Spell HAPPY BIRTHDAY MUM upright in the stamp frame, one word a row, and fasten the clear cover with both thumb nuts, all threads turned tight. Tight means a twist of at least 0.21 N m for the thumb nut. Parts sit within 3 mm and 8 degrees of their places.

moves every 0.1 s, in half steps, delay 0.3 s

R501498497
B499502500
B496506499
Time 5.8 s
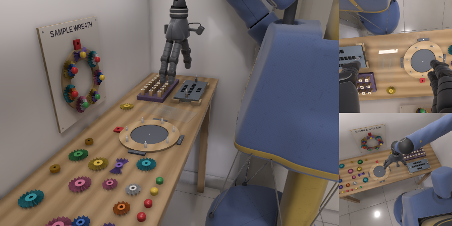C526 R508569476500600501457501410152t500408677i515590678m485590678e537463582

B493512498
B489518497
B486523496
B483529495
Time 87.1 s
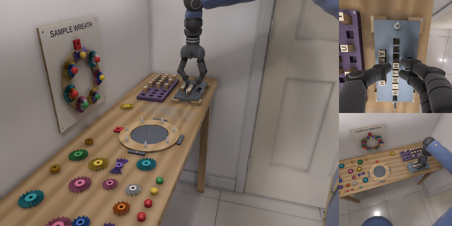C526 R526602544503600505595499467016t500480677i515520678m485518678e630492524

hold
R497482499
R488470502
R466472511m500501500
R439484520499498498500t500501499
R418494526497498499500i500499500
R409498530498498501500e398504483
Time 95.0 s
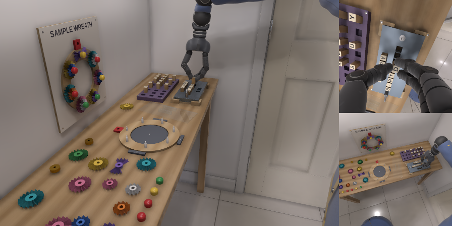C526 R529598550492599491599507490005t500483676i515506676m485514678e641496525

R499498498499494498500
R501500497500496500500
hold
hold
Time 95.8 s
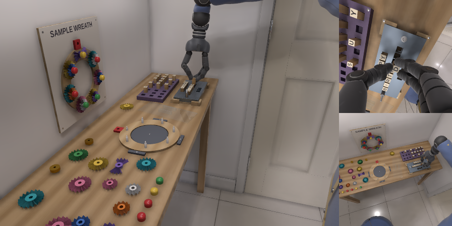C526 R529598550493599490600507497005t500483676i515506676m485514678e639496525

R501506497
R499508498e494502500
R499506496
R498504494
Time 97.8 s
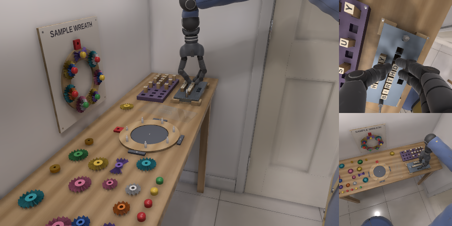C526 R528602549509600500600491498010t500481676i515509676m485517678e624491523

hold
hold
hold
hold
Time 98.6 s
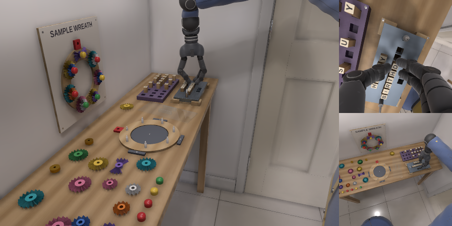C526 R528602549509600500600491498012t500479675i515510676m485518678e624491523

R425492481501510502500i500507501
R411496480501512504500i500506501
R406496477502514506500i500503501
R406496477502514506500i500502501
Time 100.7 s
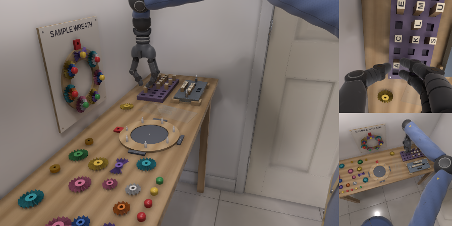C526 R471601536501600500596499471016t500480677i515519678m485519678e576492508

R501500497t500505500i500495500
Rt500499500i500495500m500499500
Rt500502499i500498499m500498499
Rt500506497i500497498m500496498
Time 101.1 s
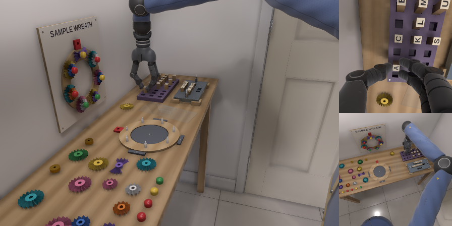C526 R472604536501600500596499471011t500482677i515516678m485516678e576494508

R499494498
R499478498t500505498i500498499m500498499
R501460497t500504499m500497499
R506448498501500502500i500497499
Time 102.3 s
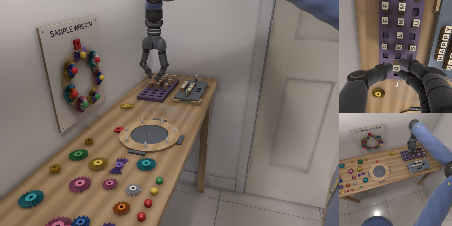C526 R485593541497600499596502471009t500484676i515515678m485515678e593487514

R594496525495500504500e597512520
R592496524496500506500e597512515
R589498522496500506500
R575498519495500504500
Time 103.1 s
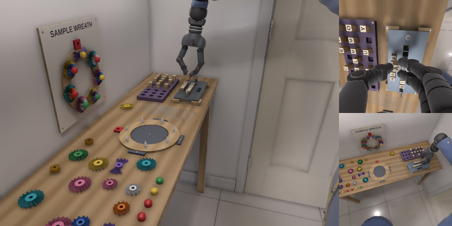C526 R525593553488599492595509471008t500484676i515514678m485515678e639493524

R502514499
R501506497
hold
hold
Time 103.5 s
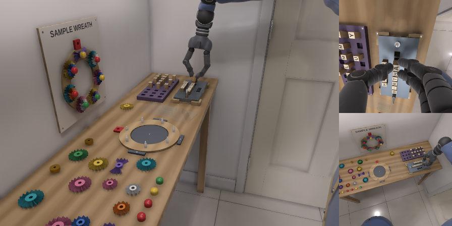C526 R531597555487599492595510470008t500484676i515514678m485515678e645496525

hold
R499500496500498500500
R499504496500494500500
R500508496501490502500
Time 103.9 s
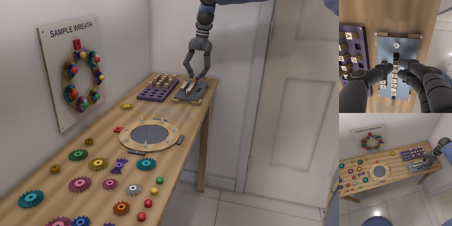C526 R531598555487599492595510470008t500484676i515514678m485515678e645496525

R500508496
R500506496502498499500
R499504496
R499504498
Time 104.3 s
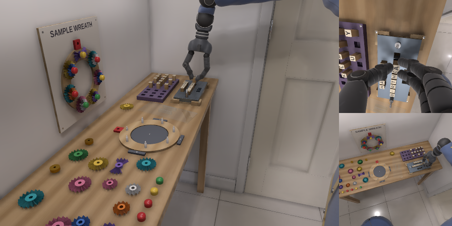C526 R531600554487599491596511475008t500484676i515514678m485515678e645497525

R504502499
R506500500
R501498497504500494500
R493498494510500486500
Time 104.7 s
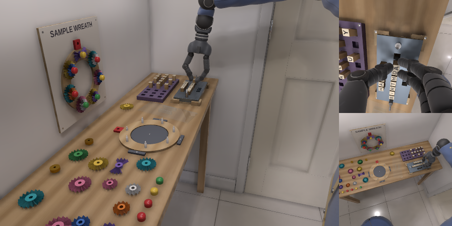C526 R530602554488599492596510476008t500484676i515514678m485515678e644498526

R488498490512500481500e431472492
R488498490512500481500m500496499
R493496492510500486500t500502499i500499499m500498499
Rt500499500i500501500m500501500
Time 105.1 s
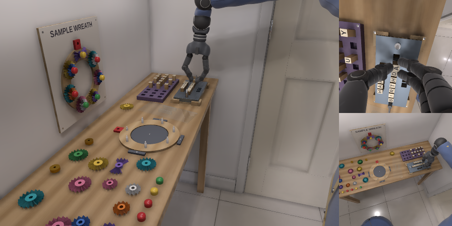C526 R530602554494600496597505476008t500484676i515514678m485515678e640496525

R503498497501500497500t500498500i500502500m500502500
Rt500497500i500503500m500503500
hold
R499496498
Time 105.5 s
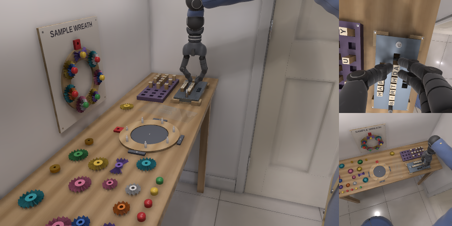C526 R529602553502600502597498476010t500483676i515515678m485516678e631491523

hold
hold
Rt500499500
hold
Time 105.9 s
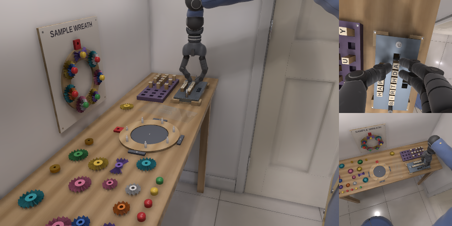C526 R529602553503600502597498476014t500481676i515517678m485518678e630491523

hold
R499482498
R494468502
R481470518500502500500i500501500
R465482537i500502500
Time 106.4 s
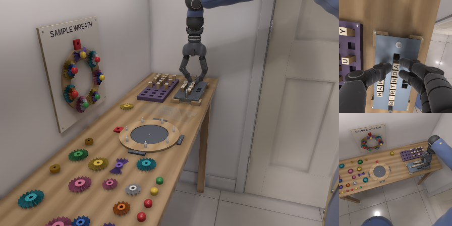C526 R529602553503600502597498476014t500481676i515517678m485518678e630491523

R447492554501502502500
R438496563501504502500e416510491
R438494563501504502500e405510486
R441496560501504502500e406516484
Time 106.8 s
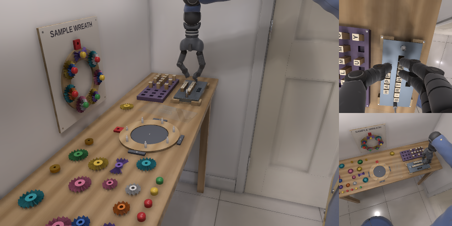C526 R525597558503600501597498475015t500480676i515518678m485519678e625490522

R452500550501504504500
R463502539
R480508522503502501500
R492510507
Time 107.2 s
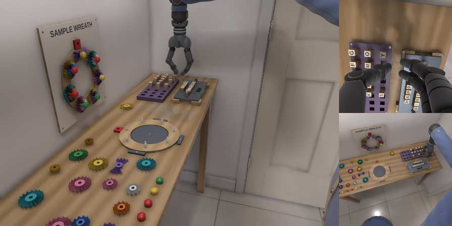C526 R511597572502600500596498472016t500480676i515519678m485519678e605491519

R498508501
hold
hold
hold
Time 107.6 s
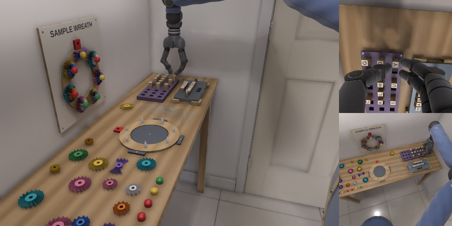C526 R505600578501600500596499471016t500480676i515519678m485519678e597495518

hold
hold
R503496497
hold
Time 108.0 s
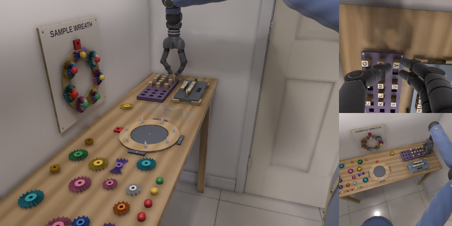C526 R505600578501600500596499471016t500480676i515519678m485519678e597495518

hold
hold
R501504497
R501512497
R501514497
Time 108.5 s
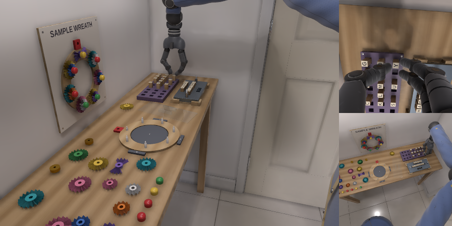C526 R505600578501600500596500471016t500480676i515519678m485519678e597495518

R500510496t500503500i500496500m500496500
R500506496
Rt500503500i500496500m500495500
R499498498t500499501i500495500m500495500
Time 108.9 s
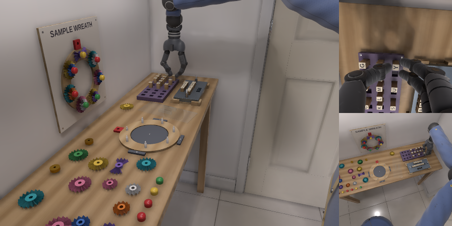C526 R505603578501600500596499471016t500480676i515519678m485518678e597496518

Rt500500501i500499500m500499500
R501496497t500504499i500498499m500498499
R501492497t500507497m500498498
R501476497i500498498
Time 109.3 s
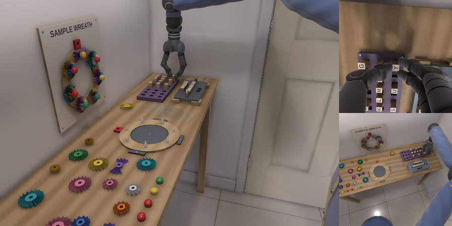C526 R505604578501600500596500471010t500482677i515515678m485514678e597497519

R500458496t500506498i500495499m500495499
R507446491m500495499
R518446485499500503500
R542464469496500506500i500495498
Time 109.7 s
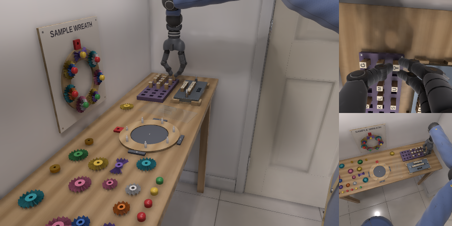C526 R505601578501600500596500471008t500484676i515516678m485515678e597496518

R566484454493500509500e607496524
R580494445492500512500e631506526
R580496440492500512500e632516522
R573498445491500510500
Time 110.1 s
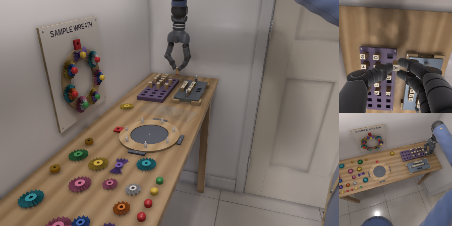C526 R512593574498600499596502471008t500484676i515515678m485514678e607491519

R558500455492498507500
R536510470493498505500
R521520482495500504500
R509522490
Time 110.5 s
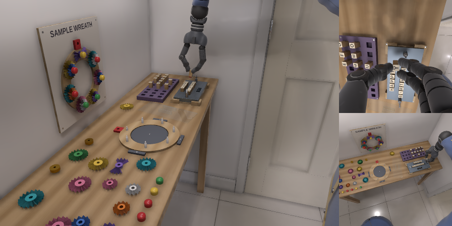C526 R528592562489599494595509471008t500484676i515515678m485514678e636492524

R505518496
R501508497
hold
hold
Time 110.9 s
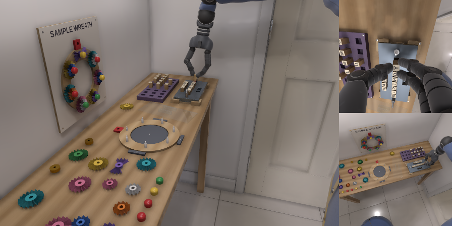C526 R532597559487599491595510471008t500484676i515515678m485514678e645497525

hold
R500502496500502500500
R500506496501504497500
R500506496501504497500
R499506496
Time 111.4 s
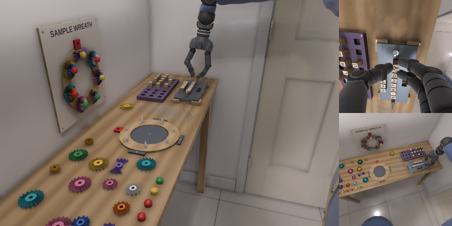C526 R532598559487599491595510470008t500484676i515515678m485514678e645497525

R499506496
R499504496
R501500497
R504498499
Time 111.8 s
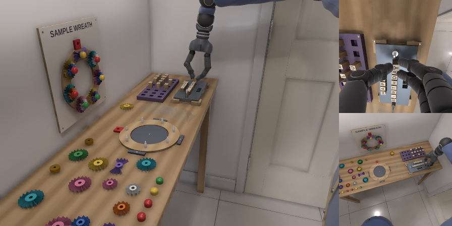C526 R532601559488599492594509468008t500484676i515515678m485514678e645498526

R503498497503502497500
R498500494508502488500
R491500493513500482500
R488498492511500479500e428472490
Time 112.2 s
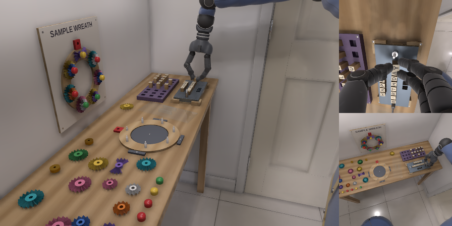C526 R532601559488599492594509468008t500484676i515515678m485514678e645499526

R490496491511500483500t500503499i500498499m500498499
R496496495507500491500t500501500i500499500m500499500
Rt500499500i500501500m500501500
R503496497t500497500i500503500m500503500
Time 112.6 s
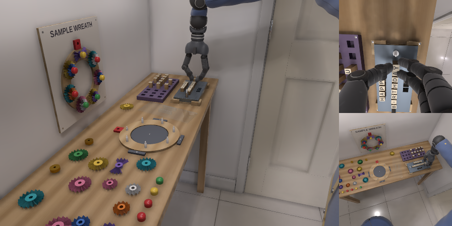C526 R531602558501600500595499468008t500484676i515515678m485514678e634494525

Rt500497500m500503500
hold
Ri500501500m500503500
Ri500501500
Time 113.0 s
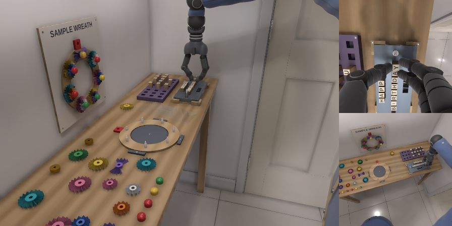C526 R531602558503600502595498468012t500481677i515517678m485515678e631492524

hold
hold
hold
hold
R495482498
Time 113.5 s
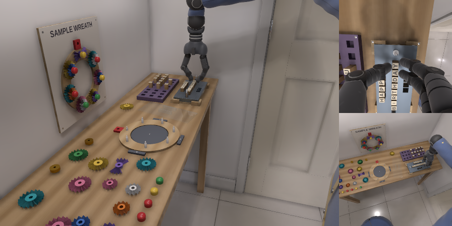C526 R531602558503600502595498468016t500480677i515519678m485519678e631492524

R487468500
R462472506500498500500
R434486512498498501500
R409496514
R402498517501498502500e391506483
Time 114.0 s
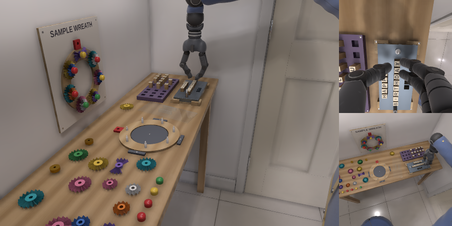C526 R529598558503600502595498468016t500480677i515519678m485519678e630491523

R402496517e391506476
R408494517501498504500
R422498514
R438504510501498502500
